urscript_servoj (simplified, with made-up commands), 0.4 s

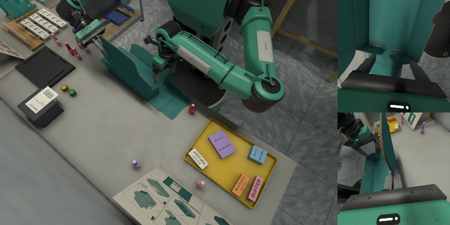R joints 76 48 -66 102 -59 62 -40, 579 -92 178, -3 83 -56, 100 -1 -8, 2. L joints 88 38 -82 126 84 -96 -3, 460 114 88, 14 0 -99, -99 1 -14, 95. Torso joints 463. Base. Camera 832 481 752, -33 -31 -89, -67 74 -1
right: servoj([1.3308, 0.8312, -1.1585, 1.7863, -1.0368, 1.0883, -0.6924])
right: rq_move(249)
left: servoj([1.5320, 0.6650, -1.4301, 2.2026, 1.4742, -1.6752, -0.0582])
left: rq_move(36)
set_torso([0.463])
set_base([0.000, 0.000, 0.0000])

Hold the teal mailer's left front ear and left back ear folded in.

right: servoj([1.3255, 0.8263, -1.1650, 1.7820, -1.0334, 1.0940, -0.6895])
right: rq_move(255)
left: servoj([1.5029, 0.6410, -1.4347, 2.0500, 1.5315, -1.6721, -0.1816])
set_torso([0.462])
set_base([0.000, 0.000, -0.0005])
